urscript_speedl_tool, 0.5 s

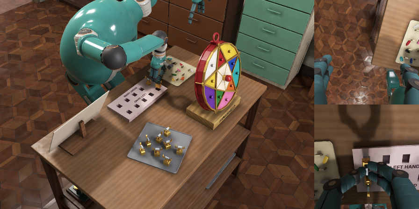R 24 1006 1253, 0 100 1, -63 1 -78, 0, tips 0 -9 145, 12 8 146, -12 9 147. L 234 879 1672, 1 100 -1, -50 0 -87, 126, tips 0 75 145, 12 -74 147, -12 -74 147. Base. Camera 1090, 1 68 73, 100 -2 0

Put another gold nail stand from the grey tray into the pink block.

speedl(in_tool([0.002, -0.002, 0.032, -0.04, -0.05, 0.05]), a=5) # right
rq_move(255) # right
set_thumb([0.000, 0.002, 0.000]) # right
set_index([0.000, 0.000, 0.000]) # right
set_middle([0.000, -0.002, 0.000]) # right
speedl(in_tool([0.000, 0.000, 0.000, 0.00, 0.00, 0.00]), a=5) # left
rq_move(0) # left
set_thumb([0.000, 0.000, 0.000]) # left
set_index([0.000, 0.000, 0.000]) # left
set_middle([0.000, 0.000, 0.000]) # left
set_base([0.000, 0.000, 0.000])
